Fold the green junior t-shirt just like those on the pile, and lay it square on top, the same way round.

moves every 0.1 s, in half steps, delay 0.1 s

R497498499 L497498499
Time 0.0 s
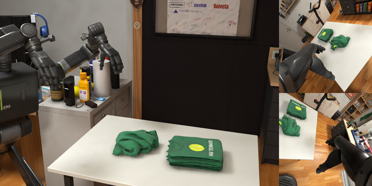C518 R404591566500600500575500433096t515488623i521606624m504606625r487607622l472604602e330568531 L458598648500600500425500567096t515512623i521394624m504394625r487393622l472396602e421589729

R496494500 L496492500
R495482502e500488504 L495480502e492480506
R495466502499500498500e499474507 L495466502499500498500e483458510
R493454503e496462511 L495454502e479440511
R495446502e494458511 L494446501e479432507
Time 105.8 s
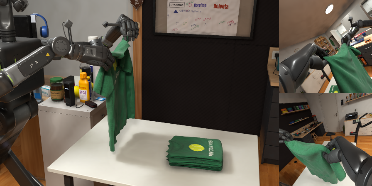C518 R465565559530557577595483475000t515546621i519558626m503556624r488552622l472553609e371576484 L484554615514568428487573567000t515454622i524442626m504445625r488450622l473449609e434582714

R499472492491512495500 L504514498504490500500
R498472495491512495500 L504514498504490500500
R500474496493512494500e503476503 L502514499504490498500
R498482496
hold
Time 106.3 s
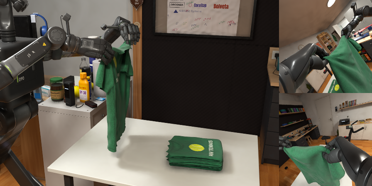C518 R466559557539560570592477467000t515546621i519558626m503556624r488552622l472553609e372571484 L486558615520570432481571568000t515454622i524442626m504445625r488450622l473449609e432582716

L497498499
R499498498500500500500
hold
hold
hold
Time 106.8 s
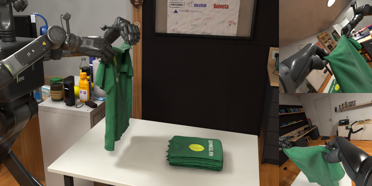C518 R467559557539560570592478467000t515546621i519558626m503556624r488552622l472553609e372571484 L486558615520570432481571568000t515454622i524442626m504445625r488450622l473449609e433582716

hold
L497498499
hold
hold
hold
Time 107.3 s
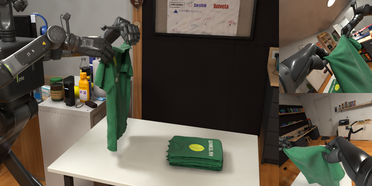C518 R466559557539560570592478467000t515546621i519558626m503556624r488552622l472553609e372571484 L486558615520570432481571568000t515454622i524442626m504445625r488450622l473449609e433582716

hold
hold
hold
hold
hold
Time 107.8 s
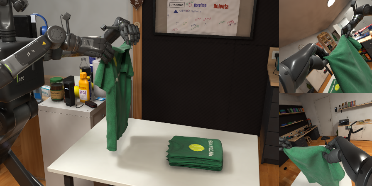C518 R466559557539560570592478467000t515546621i519558626m503556624r488552622l472553609e372571484 L486558615520570432481571568000t515454622i524442626m504445625r488450622l473449609e433582716

hold
hold
Rt504520490
hold
hold
hold
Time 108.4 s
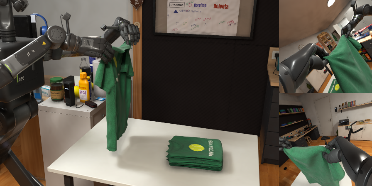C518 R466559557539560570592478467000t515546621i519559626m503556624r488552622l472553609e372571484 L486558615520570432481571568000t515454622i524442626m504445625r488450622l473449609e433582716

hold
R509498496 L511498495501498502500
R522498490 L524498490
R532500488 L531500486
R534500487 L532500488
R534500487 L532500488
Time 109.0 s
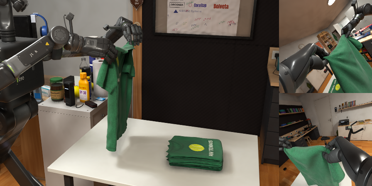C518 R471559556539560570592478468000t515546621i519559626m503556624r488552622l472553609e374571485 L491559613520571432480571568000t515454622i524442626m504445625r488450622l473449609e435582713

R532500488 L532500488
R534500487 L532502488
R535502485 L536502487
R537502486498502501500 L537504484
R537502484 L537504486
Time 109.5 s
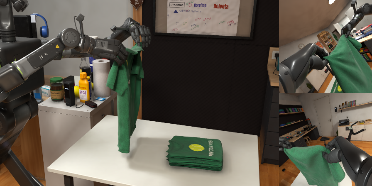C518 R482560552539560570592478468000t515546621i519559626m503556624r488552622l472553609e380572489 L501560610520571432480571568000t515454622i524442626m504445625r488450622l473449609e441582704

R537502486 L537506486
R537504486 L537506486
R537504486e520498515 L536506487
R535506485 L536506487
R533508485 L534506487
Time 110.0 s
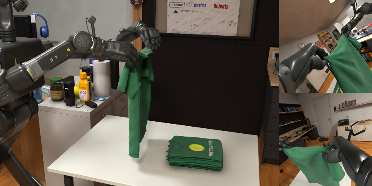C518 R492562548539561569592478467000t515546621i519559626m503556624r488552622l472553609e386572493 L512562606520571432480571568000t515454622i524442626m504445625r488450622l473449609e446582695

R532510488 L532508488
R530510489 L530510489
R528510490 L528510490
R527510488 L526508491
R524510490 L524508490
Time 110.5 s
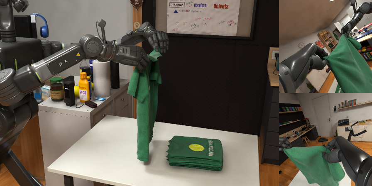C518 R501565545539561569592478467000t515546621i519559626m503556624r488552622l472553609e390573497 L520565603520571432480571568000t515454622i524442626m504445625r488450622l473449609e448582688

R515506494 L512504493
R504500498 L503500497
hold
hold
L496498502501500502500
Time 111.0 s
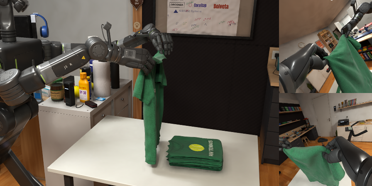C518 R504566544539561569592478467000t515546621i519559626m503556624r488552622l472553609e393574499 L524566602520571432480571568000t515454622i524442626m504445625r488450622l473449609e450581684

hold
hold
hold
hold
hold
